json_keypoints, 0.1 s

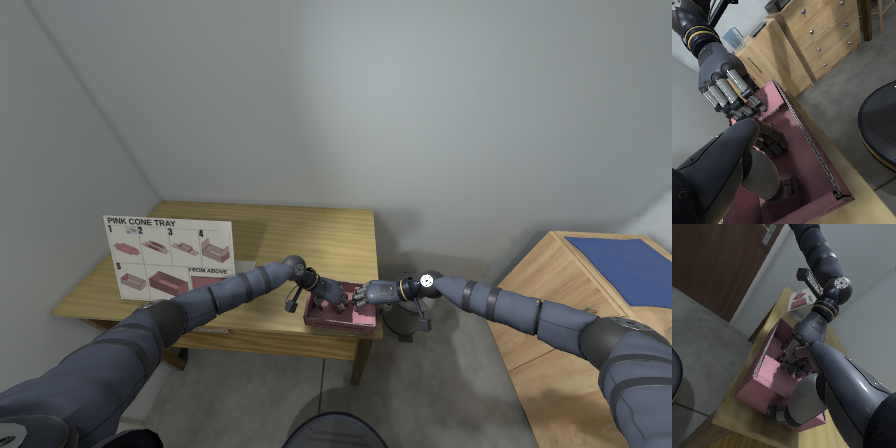R 453 -70 859, 2 24 -97, 6 97 24, 54, tips 15 13 125, 21 81 125, 3 82 126, -12 82 122, -27 84 109. L 468 52 817, 0 0 -100, 6 100 0, 45, tips 16 -17 124, 21 -77 125, 4 -76 125, -13 -78 121, -28 -80 109. Base. Camera 129 6 1542, 72 6 -70, 8 -100 0
{"right": {"points": [450.9, -98.5, 975.4, 450.9, -106.2, 850.1, 455.2, -34.1, 867.6], "thumb": [14.9, 12.5, 124.5], "index": [21.0, 81.4, 125.5], "middle": [3.3, 82.3, 125.8], "ring": [-12.1, 82.1, 121.9], "little": [-27.4, 83.5, 109.1]}, "left": {"points": [467.2, 51.9, 936.9, 469.7, 84.0, 816.9, 465.7, 19.5, 817.0], "thumb": [15.6, -16.6, 123.8], "index": [21.1, -76.7, 124.8], "middle": [4.0, -75.8, 124.7], "ring": [-12.5, -77.6, 121.2], "little": [-27.7, -79.8, 109.3]}, "base": [0.0, 0.0, 0.000]}

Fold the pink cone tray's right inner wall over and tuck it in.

{"right": {"points": [454.1, -78.1, 969.9, 452.2, -104.5, 847.1, 456.8, -30.5, 853.6], "thumb": [15.3, 13.3, 124.6], "index": [21.0, 81.4, 126.0], "middle": [3.2, 82.4, 126.1], "ring": [-12.1, 81.9, 121.9], "little": [-27.3, 83.6, 109.7]}, "left": {"points": [466.0, 54.1, 927.0, 468.2, 85.7, 807.1, 464.1, 22.7, 807.0], "thumb": [15.6, -18.6, 123.9], "index": [21.1, -75.8, 124.9], "middle": [4.0, -76.5, 124.9], "ring": [-12.5, -77.7, 121.2], "little": [-27.6, -80.0, 109.3]}}
